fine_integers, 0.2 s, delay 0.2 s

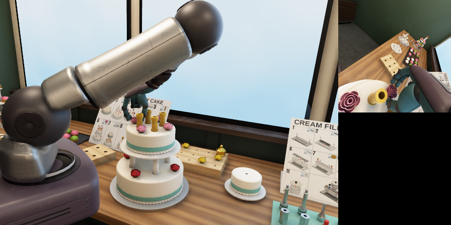R 418 260 1070, 0 -1 -100, -57 82 -1, 35, tips 15 22 124, 24 72 125, 6 72 125, -10 40 65, -21 39 58. Base. Camera -14 -501 1343, 59 76 -28, 80 -60 4
41841,26033,107037,9366,-29973,93,3470,1476,2213,12398,2394,7158,12544,610,7209,12521,-978,4019,6488,-2116,3898,5843,0,0,0

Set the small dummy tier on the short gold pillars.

44450,23744,113642,7152,-30563,167,8005,1475,-107,12401,2395,9377,12547,611,9428,12524,-988,4033,6531,-2129,3906,5975,-6,8,0
